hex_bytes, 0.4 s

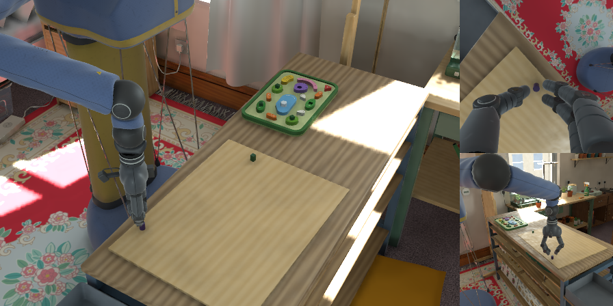R -226 1116 1128, -1 100 0, -19 0 98, 22, tips 0 -23 177, 15 21 178, -15 22 178. Base. Camera 1185, 1 63 78, 100 -1 0

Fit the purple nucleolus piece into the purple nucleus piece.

804802846800800800DAC800800800800800800800800800800800800
